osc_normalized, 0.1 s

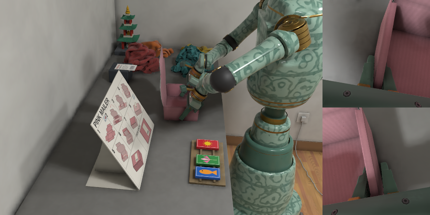R 457 -86 823, 50 3 -86, 6 -100 -1, 19. L 443 143 823, 51 4 -86, 6 -100 -1, 10. Base. Camera 395 1504 1659, 9 -86 -50, -99 -12 2

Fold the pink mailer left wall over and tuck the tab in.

[0.000, 0.000, 0.000, 0.000, 0.000, 0.000, 0.62, 0.001, 0.002, -0.002, 0.004, -0.001, 0.004, 0.85, 0.000, 0.000, 0.000]
